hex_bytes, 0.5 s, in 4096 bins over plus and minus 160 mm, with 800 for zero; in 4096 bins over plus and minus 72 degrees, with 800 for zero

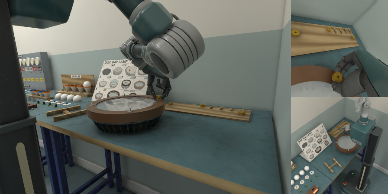R 50 145 707, 0 100 -1, 99 0 11, 18, tips 15 29 124, 24 63 125, 6 62 125, -10 43 56, -22 42 51. Base. Camera 249, -1 21 98, 100 5 0

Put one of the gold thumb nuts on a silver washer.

80D80C7EA80480622EBAD7EE77C80880285A8077FE86680B800800800800800800800800800
